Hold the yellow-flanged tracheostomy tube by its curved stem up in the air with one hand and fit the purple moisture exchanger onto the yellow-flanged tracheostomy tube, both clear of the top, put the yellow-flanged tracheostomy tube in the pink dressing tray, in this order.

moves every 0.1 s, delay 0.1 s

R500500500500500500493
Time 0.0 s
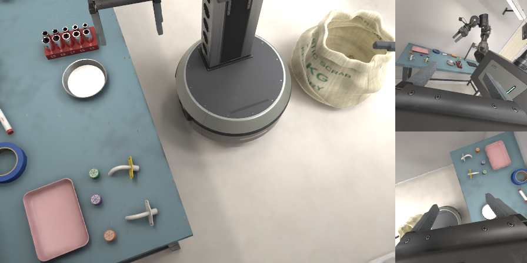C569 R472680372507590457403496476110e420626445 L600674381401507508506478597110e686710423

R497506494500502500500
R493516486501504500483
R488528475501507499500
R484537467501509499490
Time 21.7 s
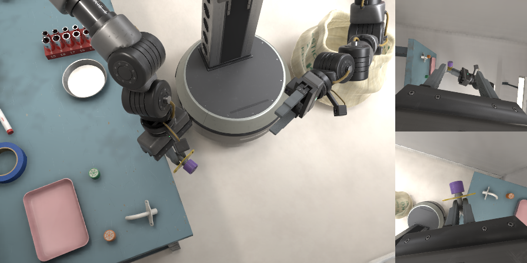C569 R491721315521593471436491423010e438635381 L550707334429493430498401512070e632752421

R442516482496497511500
R443516482496497511500
R442515482495497512500
R442516482495497512500
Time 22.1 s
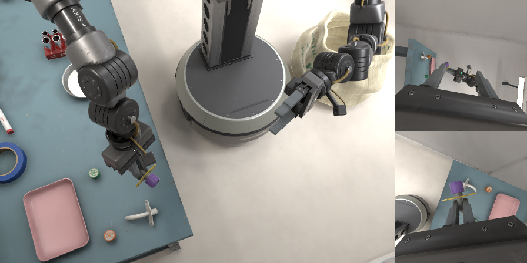C569 R468727308509594467443478421010e434639382 L550707334429493430498401512070e632752421

R442515482496497511500
R443515482496496511500
R443515482496496511500e493516497
R444515482496497511500
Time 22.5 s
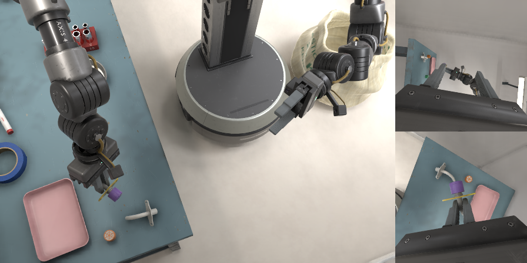C569 R445733301497593462451466420010e431644382 L550707334429493430498401512070e632752421

R443516482496497511500
R443516481495497511500
R448521483495497510500 L501500500
R458528486496497508500
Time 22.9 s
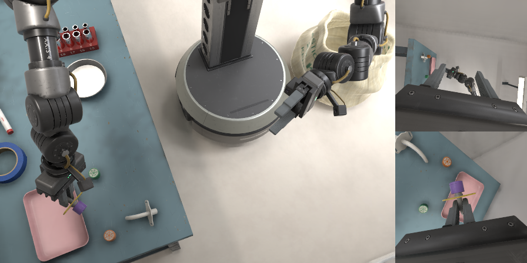C569 R423740294486589458460456420010e430650379 L550707334429493430498401512070e632752420

R471534491498498505500
R484535495498499503500
R495527497
R500513499
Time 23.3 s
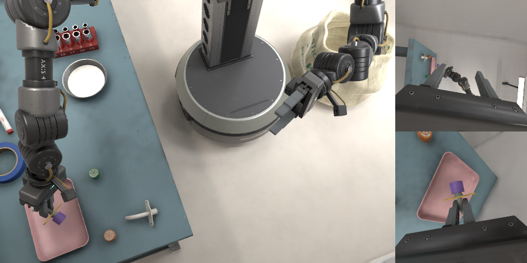C569 R412753291481587455465451420010e430659375 L550707334429493430498401512070e633752420

hold
R502499501500500500500
hold
R501502500
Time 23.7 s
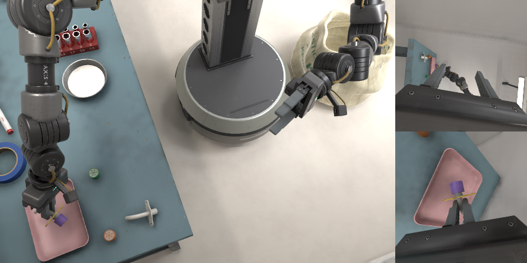C569 R412755291481587454465450420010e430659375 L550707334429493430498401512070e633752420

R500509500
R500516500
R500520500
R500519500
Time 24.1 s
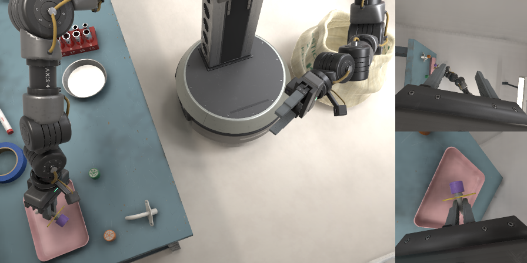C569 R412759291481587455465451420010e431662373 L550707334429493430498401512070e633752420

R500512500
hold
hold
hold
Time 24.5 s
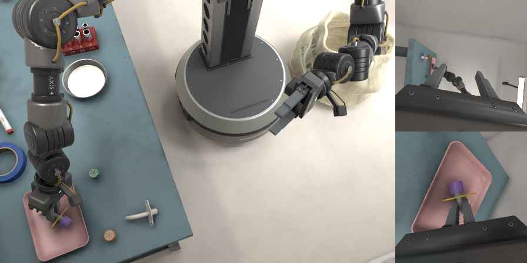C569 R412763290481587454465450420010e431664372 L550707334429493430498401512070e633752420

hold
R500500500500500500511
hold
hold
hold
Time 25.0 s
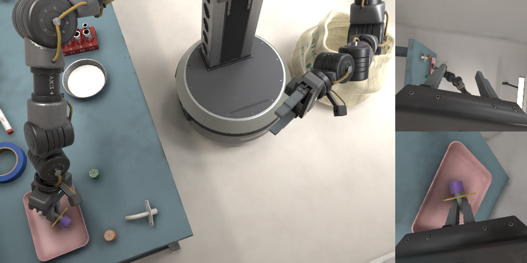C569 R412763290481587454465450420020e431664372 L550707334429493430498401512070e633752420

R501498502
R503489506
R505477512500500500519
R507464517e485478523
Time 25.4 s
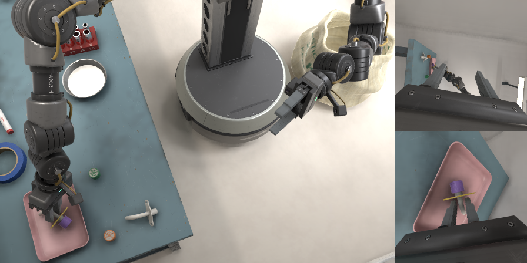C569 R413761292481587454465450420028e430661375 L550707334429493430498401512070e633752420

R508457520500500500535e484475528
R509453520e487474527
R508455519
R506461515
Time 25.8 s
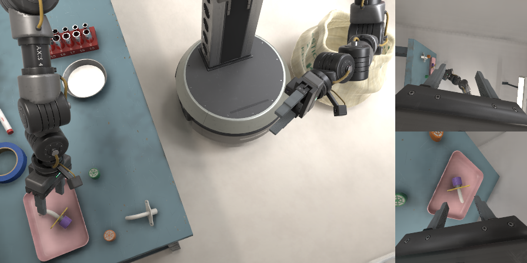C569 R416744299481587454465450421070e424651386 L550707334429493430498401512070e633752420

R504470512
R502483507
hold
hold
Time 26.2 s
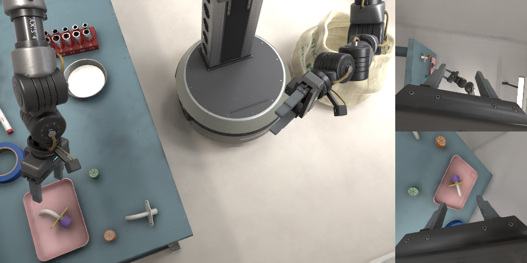C569 R418734303481587454465450421070e423646390 L551707334429493430498401512070e633752420

hold
hold
hold
hold
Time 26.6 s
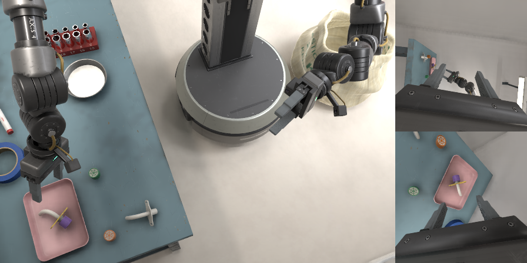C569 R418734303481587454465450420070e423646390 L550707334429493430498401512070e633752420

hold
hold
hold
hold
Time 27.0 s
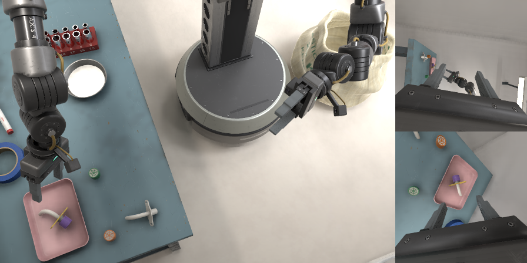C569 R418734303481587454465450420070e423646390 L550707334429493430498401512070e633752420

hold
hold
hold
hold
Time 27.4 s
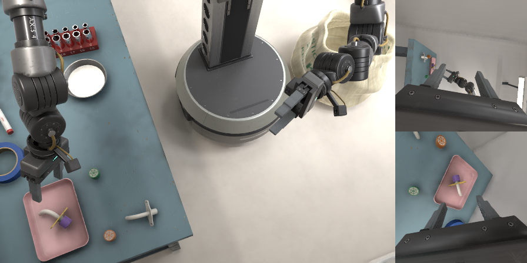C569 R418734303481587454465450420070e423646390 L550707334429493430498401512070e633752420

done
